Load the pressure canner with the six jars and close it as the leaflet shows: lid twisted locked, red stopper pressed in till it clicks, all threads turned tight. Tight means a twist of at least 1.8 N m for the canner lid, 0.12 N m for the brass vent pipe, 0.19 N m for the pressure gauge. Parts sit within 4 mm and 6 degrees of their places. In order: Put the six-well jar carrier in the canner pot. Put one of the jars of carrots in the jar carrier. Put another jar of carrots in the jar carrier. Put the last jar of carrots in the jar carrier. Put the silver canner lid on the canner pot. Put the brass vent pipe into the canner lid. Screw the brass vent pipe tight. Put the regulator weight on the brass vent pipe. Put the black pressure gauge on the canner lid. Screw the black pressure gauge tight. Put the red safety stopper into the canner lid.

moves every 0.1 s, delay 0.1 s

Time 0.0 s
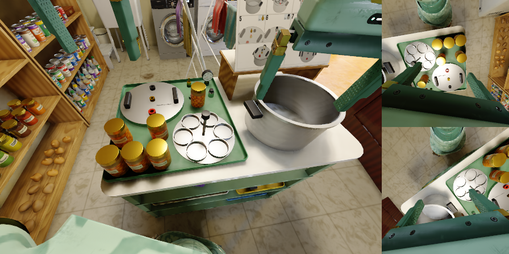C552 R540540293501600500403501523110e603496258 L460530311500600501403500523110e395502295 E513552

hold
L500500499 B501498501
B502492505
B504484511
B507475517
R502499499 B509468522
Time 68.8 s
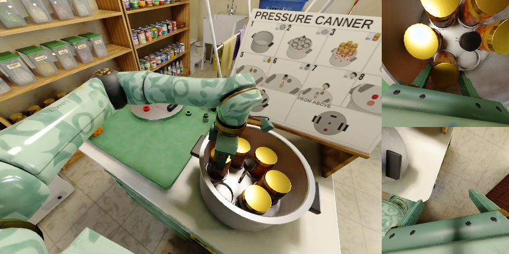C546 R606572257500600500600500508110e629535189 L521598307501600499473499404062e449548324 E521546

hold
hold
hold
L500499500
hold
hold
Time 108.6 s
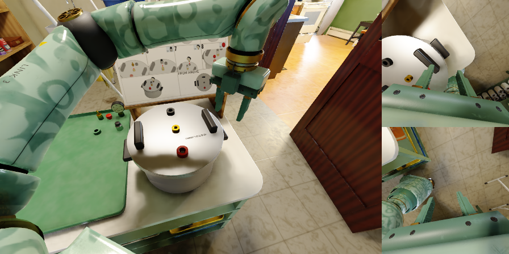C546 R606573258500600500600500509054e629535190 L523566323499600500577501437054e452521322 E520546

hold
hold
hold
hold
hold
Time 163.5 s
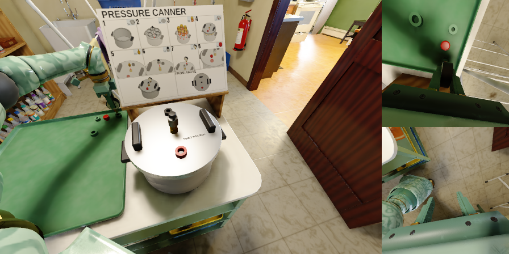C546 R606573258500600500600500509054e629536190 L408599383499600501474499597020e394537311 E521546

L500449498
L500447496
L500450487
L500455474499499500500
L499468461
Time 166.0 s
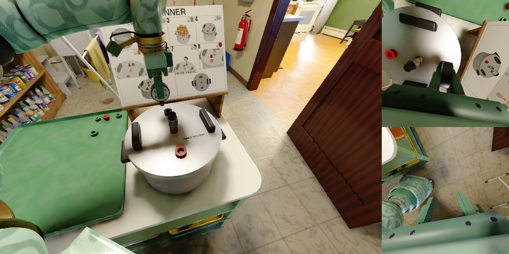C546 R606573258500600500600500509054e629536190 L477563343500600500471500596020e410517316 E521546

Le505497501
hold
hold
L500506499500502500500
L499513498500504500500
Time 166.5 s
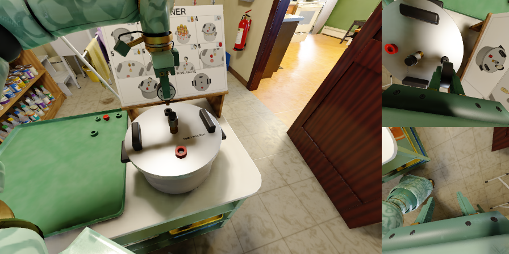C546 R606573258500600500600500509054e629536190 L479564343500600500472500596020e411516316 E521546

L499513498500503500500
L499510498500502500500
L499507499
L499506499
L500505499
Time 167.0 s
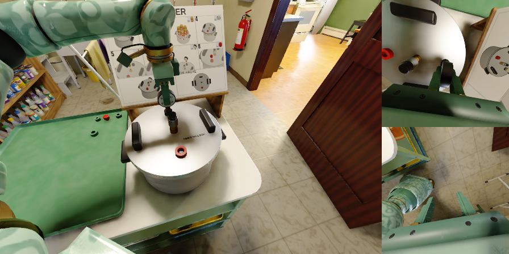C546 R606573258500600500600500509054e629536190 L478570343500600500475500597020e410519317 E521546

L500504500
L500503500
hold
hold
L500503500500523500500
L500503500500545500500
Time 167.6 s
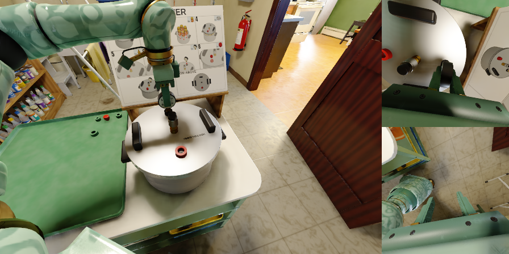C546 R606573258500600500600500509054e629536191 L478571343500600500479500598020e410520317 E521546

L500503500500554500500
L500503500500556500500
L500503500500555500500
L500502500500555500500
L500502499501556500500
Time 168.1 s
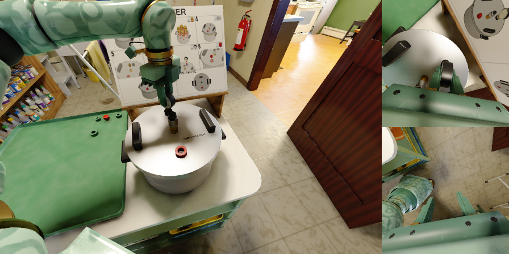C546 R606573258500600500600500509054e629536191 L478571343500600500570500572020e411517316 E521546

L500502499501556499500
L500502499500555500500
L500502499500555500500e500495498
L500502499500556499500
L500502499500555499500
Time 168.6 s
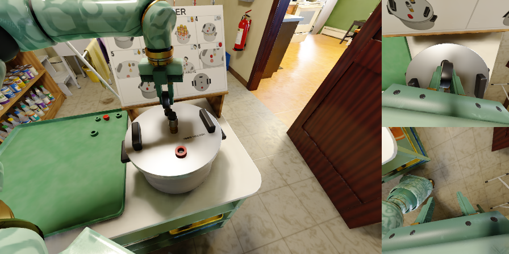C546 R606573258500600500600500509054e629536191 L478570343500600500598500478020e411514315 E521546

L499502499500556499500
L499502499500555499500
L499502499500555499500e500495498
L499502499500555499500
L499502499500555499500
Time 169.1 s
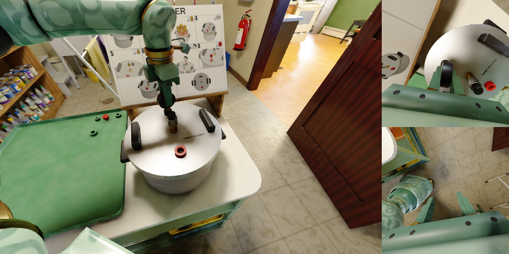C546 R606573258500600500600500509054e629536191 L478570343499600501533501405020e411512314 E521546

L499502500500554499500
L499502500500556499500
L499502500500556499500
L499502500500555499500
L499502500500555499500
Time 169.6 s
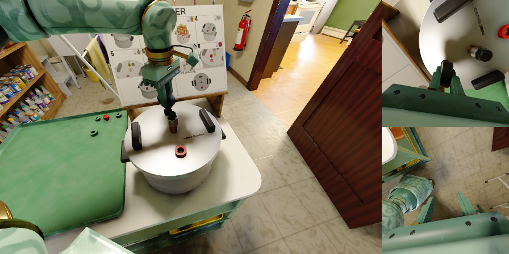C546 R606573258500600500600500509054e629536191 L478570343499600501438500422020e412511314 E521546

L499502500500556499500
L499502500500555499500
L500502500499555500500e501496499
L500502500499552500500
L500502500499533500500
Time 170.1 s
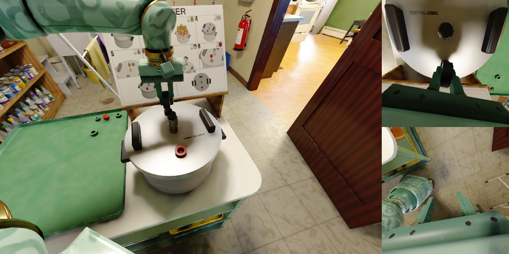C546 R606573258500600500600500509054e629536191 L479571343500600501401500511020e412510314 E521546

L500502500499512500500
hold
hold
L500500500500500500500
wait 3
L500499500
hold
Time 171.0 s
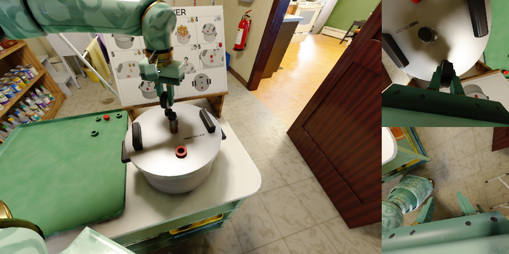C546 R606574258500600500600500509054e629536191 L478571343500600501405499531020e412509314 E521546

hold
hold
L500499500500500500540
L500500500500500500540
L500500499500500500539
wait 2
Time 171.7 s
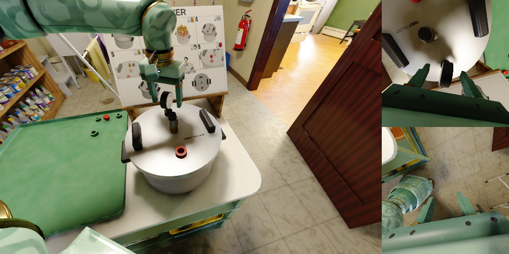C546 R606574258500600500600500509054e629536191 L479571343500600501405499531073e412509314 E521546

hold
L500500501
L500500501499486500500
L500500500499465500500
L499500500500451500500
L499500500500448500500
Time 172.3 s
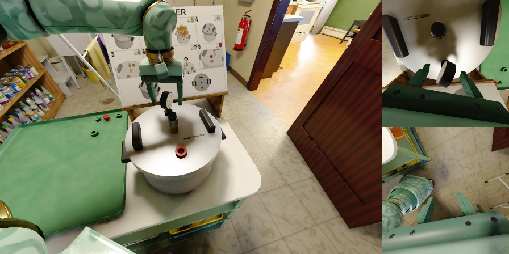C546 R606574258500600500600500509054e629536191 L478571343500600500401500488073e412510314 E521546

L500499499500447500500
L500499499500447500500
L500500499500447500500
L499500500500448500500
L499500500500447500500
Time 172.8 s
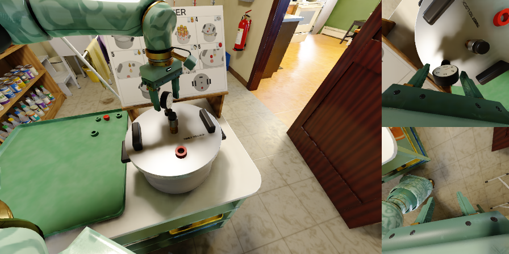C546 R606574258500600500600500509054e629536191 L479571343500600500454500411073e412512315 E521546

L500499500500447500500e499501500
L500499499500447500500
L500500499500448500500
L500500499500448500500
L500500500500447500500
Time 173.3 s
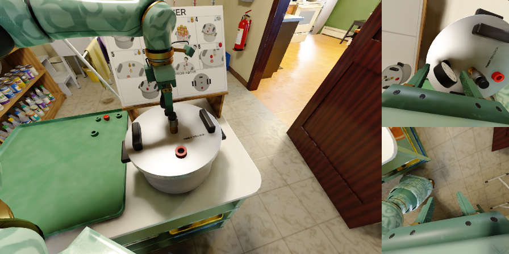C546 R606574258500600500600500509054e629536191 L479571343500600500549500413073e411514315 E521546

L500499500500448500500
L499500499500447500500
L499500499500447500500
L500500500500448500500e501502501
L500499500500447500500
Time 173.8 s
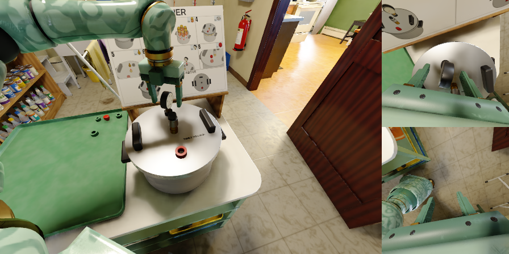C546 R606573258500600500600500509054e629536191 L478571343500600501600500492073e411516316 E521546

L500499499500447500500
L500499499500447500500
L499500499499447500500
L500500500499447500500
L500500500499447500500
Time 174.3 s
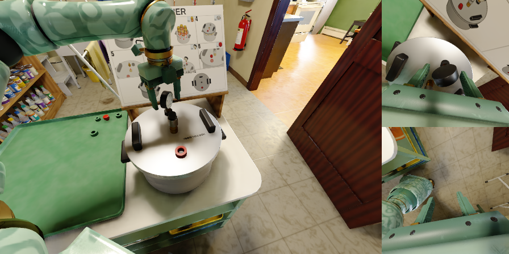C546 R606573258500600500600500509054e629536190 L478571343500600500562500578073e410519316 E521546

L500500500500460501500
L499499499500481501500
hold
hold
L500500500500501499460
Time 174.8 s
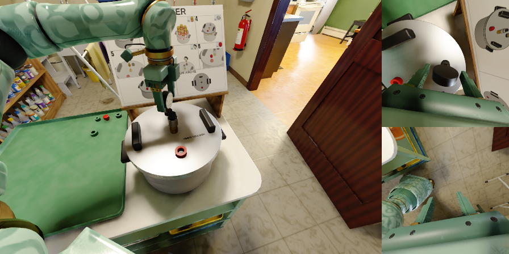C546 R606573258500600500600500509054e629536190 L478571343500600500530500595073e410519317 E521546

L500500500500501500460
L500500500500500500460
L500500501501500500490
L500500500501501500490
L500500500500514500490
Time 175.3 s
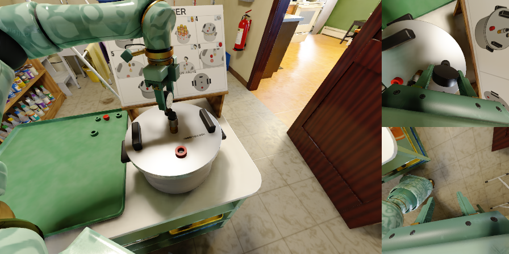C546 R606573258500600500600500509054e629536191 L478571343500600500531500595055e410520317 E521546

L500500500501535500500e500494498
L500500500501548500500
L500500500501552499500
L500499500500553499500
L500499500500554499500
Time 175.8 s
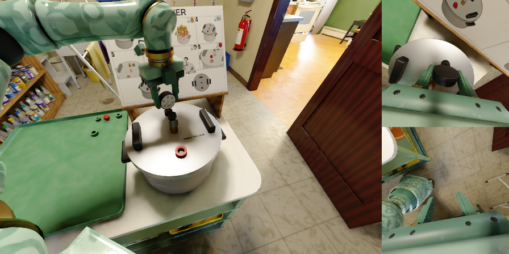C546 R606574258500600500600500509054e629536191 L478571343499600500591501541055e411517316 E521546

L500499500501553499500
L500499500501553499500
L500499500500553499500
L500499500500553499500
L500499500500554499500e499493497
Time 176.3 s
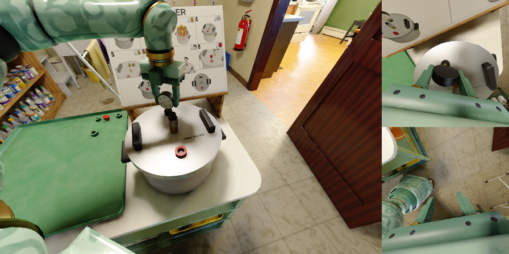C546 R606574258500600500600500509054e629536191 L479571343499600500585501447055e411515316 E521546

L499499500500553499500
L499499500500553499500
L499499500500553499500
L499499500500553499500
L499499500499554499500
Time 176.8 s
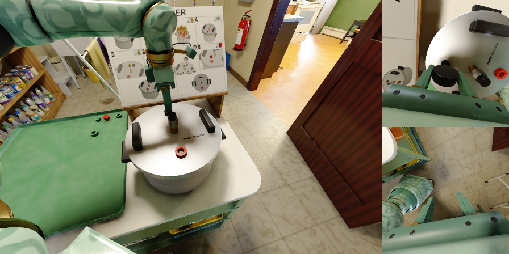C546 R606574258500600500600500509054e629536191 L479572343499600501502501400055e411513315 E521546

L499499500499553499500
L499499501499553500500
L499499501500553500500
L499499501500553500500
L499499501500552500500
